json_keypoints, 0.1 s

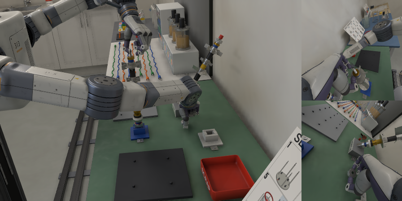R 654 23 14, 0 0 -100, 18 98 1, 14, tips 17 26 106, 17 66 108, 7 45 64, -10 42 57, -22 42 52. L 484 24 309, -22 -19 -96, -64 77 0, 16, tips 17 -25 107, 17 -68 108, 7 -43 74, -10 -40 66, -21 -39 60. Camera 491 -976 612, 3 90 -43, 99 -8 -9
{"right": {"points": [653.2, 21.9, 133.9, 650.7, 5.8, 13.9, 656.8, 39.3, 14.0], "thumb": [16.7, 26.5, 106.5], "index": [17.3, 66.4, 107.6], "middle": [6.7, 44.7, 64.3], "ring": [-10.1, 42.2, 57.1], "little": [-21.9, 41.6, 51.9]}, "left": {"points": [510.1, 46.7, 423.8, 472.2, 37.8, 308.9, 495.0, 10.5, 309.0], "thumb": [17.2, -25.2, 106.5], "index": [17.2, -68.3, 107.6], "middle": [6.6, -43.3, 74.1], "ring": [-10.0, -40.1, 65.8], "little": [-21.5, -39.1, 59.6]}}

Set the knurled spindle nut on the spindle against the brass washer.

{"right": {"points": [649.0, 17.9, 159.9, 647.5, 8.7, 39.9, 651.7, 28.2, 40.0], "thumb": [16.7, 32.5, 104.2], "index": [18.2, 58.8, 104.8], "middle": [6.7, 44.6, 63.2], "ring": [-10.1, 42.3, 56.7], "little": [-21.6, 41.9, 50.9]}, "left": {"points": [530.8, 67.2, 431.8, 492.8, 58.5, 316.9, 515.9, 30.7, 317.0], "thumb": [17.2, -25.3, 106.7], "index": [16.5, -68.0, 108.4], "middle": [6.6, -43.3, 74.2], "ring": [-10.1, -40.3, 65.3], "little": [-21.3, -38.6, 60.1]}}
